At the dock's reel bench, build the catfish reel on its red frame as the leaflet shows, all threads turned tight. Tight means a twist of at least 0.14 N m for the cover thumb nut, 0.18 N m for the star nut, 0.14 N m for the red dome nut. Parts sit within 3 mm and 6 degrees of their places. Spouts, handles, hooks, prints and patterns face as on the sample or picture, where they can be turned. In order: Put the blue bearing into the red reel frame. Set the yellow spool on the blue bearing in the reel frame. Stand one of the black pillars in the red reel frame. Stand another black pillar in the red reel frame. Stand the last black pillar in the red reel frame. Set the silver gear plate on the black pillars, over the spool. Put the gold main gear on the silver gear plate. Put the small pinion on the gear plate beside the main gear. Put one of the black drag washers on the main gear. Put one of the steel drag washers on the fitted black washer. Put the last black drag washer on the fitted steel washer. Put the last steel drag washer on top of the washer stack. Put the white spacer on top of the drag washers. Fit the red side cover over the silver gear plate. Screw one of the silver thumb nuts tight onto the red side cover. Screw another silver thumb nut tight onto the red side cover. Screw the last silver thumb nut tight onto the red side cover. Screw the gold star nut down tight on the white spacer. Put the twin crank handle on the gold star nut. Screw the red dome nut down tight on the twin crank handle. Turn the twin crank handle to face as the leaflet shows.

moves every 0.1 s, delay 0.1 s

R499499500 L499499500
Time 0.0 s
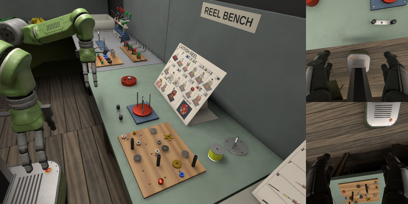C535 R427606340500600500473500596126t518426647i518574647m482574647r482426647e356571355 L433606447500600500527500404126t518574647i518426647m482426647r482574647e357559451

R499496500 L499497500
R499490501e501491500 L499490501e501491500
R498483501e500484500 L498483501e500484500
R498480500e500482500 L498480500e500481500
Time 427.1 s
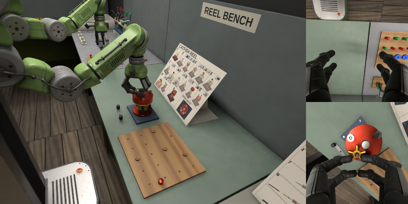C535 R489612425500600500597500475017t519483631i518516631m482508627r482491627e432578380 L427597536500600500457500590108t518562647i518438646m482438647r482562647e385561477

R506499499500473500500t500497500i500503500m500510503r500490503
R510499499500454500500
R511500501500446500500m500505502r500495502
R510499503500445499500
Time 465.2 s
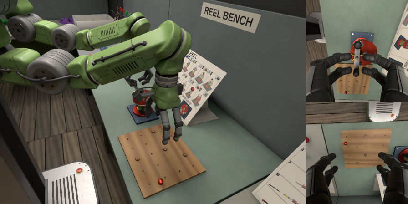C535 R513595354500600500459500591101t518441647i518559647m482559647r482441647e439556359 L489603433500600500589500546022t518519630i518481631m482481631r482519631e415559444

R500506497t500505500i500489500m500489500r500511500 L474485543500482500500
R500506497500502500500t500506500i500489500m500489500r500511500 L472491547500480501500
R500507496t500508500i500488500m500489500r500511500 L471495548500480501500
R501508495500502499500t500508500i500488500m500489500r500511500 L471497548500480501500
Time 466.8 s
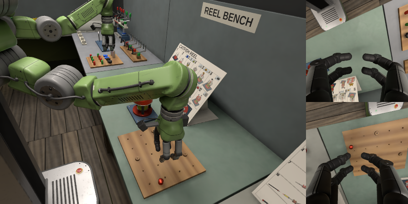C535 R517614344499600501473499596024t519478647i518519646m482518647r482482646e443566356 L443594511500600499493501600022t518519630i518481631m482481631r482519631e386558466

R502513494500503500500 L473499546501480501500
R502513493500503500500 L474501544501481500500
R502512494500503499500 L477505536501484500500
R501512494500503499500 L483509525501489500500
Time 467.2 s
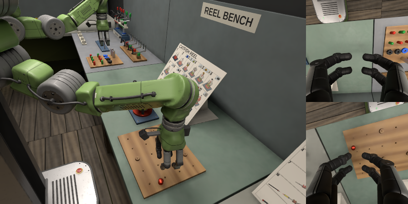C535 R519621341499600501478499598024t519480647i518520646m482520647r482480647e444569355 L431594530500600499465501594022t518519630i518481631m482481631r482519631e385558474

R501511495 L490509514501494500500
R501510495499502500500 L496504505
R500509496 L499500501
R500508496500501500500
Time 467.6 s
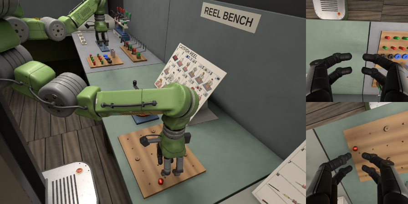C535 R520625339500600500481500598024t519480647i518520646m482520647r482480647e445571354 L428597536500600500458500591022t518519630i518481631m482481631r482519631e385560477

R500507497
R500507498500501500500 L499500499
R499505498
R499504499
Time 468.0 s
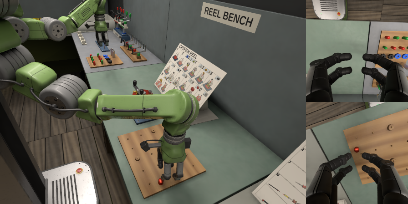C535 R520629338500600500482500598024t519480647i518520646m482520647r482480647e445572354 L428597536500600500458500591022t518519630i518481631m482481631r482519631e385560477

R499503500
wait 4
R499499499
hold
L499500499
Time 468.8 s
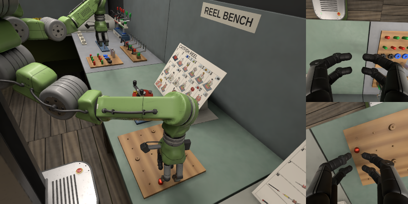C535 R520630338500600500482500598024t519480647i518520646m482520647r482480647e445573354 L428597536500600500458500591022t518519630i518481631m482481631r482519631e385560477

hold
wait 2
R500509500
R500518500
R499522501
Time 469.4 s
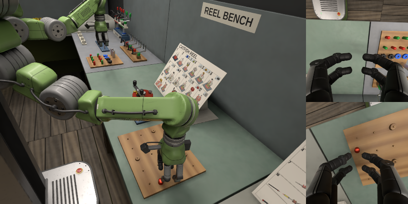C535 R520631338500600500482500598024t519480647i518520646m482520647r482480647e445573354 L428597535500600500458500591022t518519630i518481631m482481631r482519631e385561477

R499520501500501499500
R499516500
R499510499
R499505500
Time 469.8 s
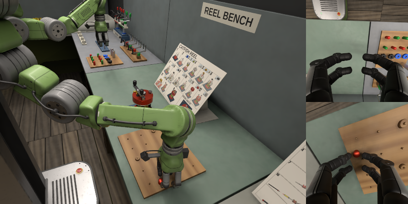C535 R521640338500600500483500599024t519480647i518520646m482520647r482480647e445576354 L428597535500600500458500591022t518519630i518481631m482481631r482519631e385561477

hold
hold
hold
Rt500506500i500495500m500495500r500505500
hold
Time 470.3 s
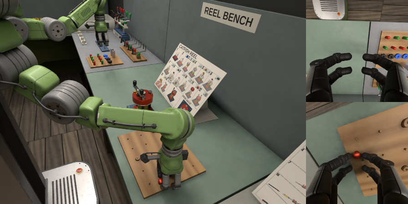C535 R521642338500600500483500599023t519480647i518520646m482520647r482480647e445577354 L428597535500600500458500591022t518519630i518481631m482481631r482519631e385561477

Rt500506500m500495500r500505500
Rt500502500m500498500
Rt500504498i500494498m500495498r500505498
Rt500507497i500489496m500491496r500509496
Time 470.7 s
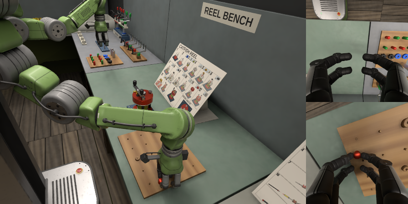C535 R521641338500600500483500599015t519485647i518517647m482515647r482485647e445577354 L428597535500600500458500591022t518519630i518481631m482481631r482519631e385561477

Rt500509496i500486494m500488495r500511495
R499499499
R499494499t500510496i500486495m500494498r500506498
R499488501500499500500
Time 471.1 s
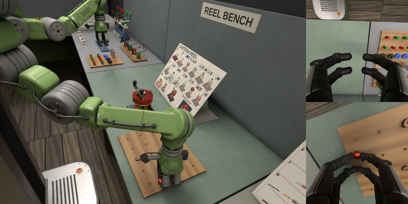C535 R521641338500600500483500599012t519486646i518515646m482506643r482493643e445577354 L428597535500600500458500591022t518519630i518481631m482481631r482519631e385561477

R498481505500496500500
R496475511500491500500
R492474524500481500500
R489475536500472500500
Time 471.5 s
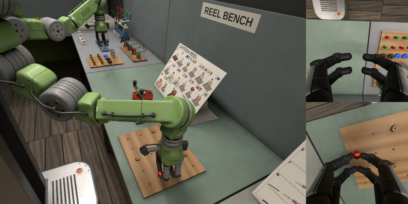C535 R520633341501600500473500596012t519486646i518515646m482506643r482494643e444575355 L428597535500600500458500591022t518519630i518481631m482481631r482519631e385561477

R487478543500467501500
R486479544500465501500
R485480543501465500500
R485481542501465500500
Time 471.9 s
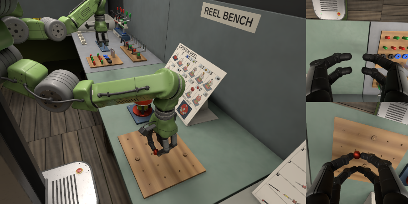C535 R514623359500600499431501572012t519486646i518515646m482506643r482494643e438572360 L428597535500600500458500591022t518519630i518481631m482481631r482519631e385561477

R485481542500465501500
R484481541500465501500
R484481540501466500500
R484482540501466500500
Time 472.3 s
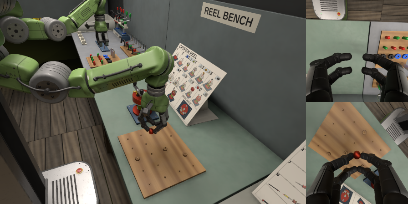C535 R507615377501600499404501528012t519486646i518515646m482506643r482494643e433568365 L428597535500600500458500591022t518519630i518481631m482481631r482519631e385561477

R484482539500465501500
R483481538500465501500
R484481537501466501500e498491509
R484481536501466500500e500495509
